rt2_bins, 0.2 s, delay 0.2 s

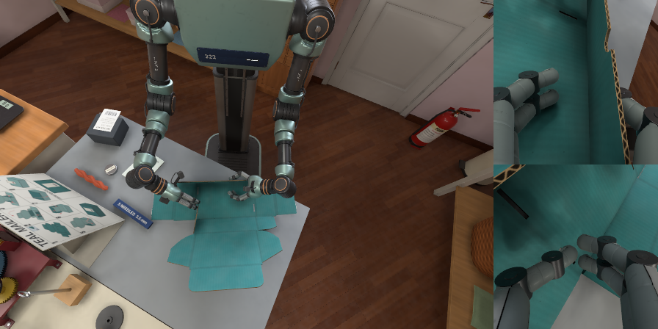R 511 -124 40, 14 68 -72, 47 59 66, 0, tips 0 -7 142, 12 10 144, -12 10 144. L 429 21 33, -17 -81 -56, -92 -8 39, 39, tips 0 31 146, 12 -25 146, -12 -25 145. Base. Camera 755 36 914, -44 4 -90, -4 100 7

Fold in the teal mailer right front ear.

0 114 102 130 121 119 145 248 128 120 133 128 134 131 128 134 131 128 128 128 128 128 128 176 128 128 128 128 128 128 128 128 128 128 128 128
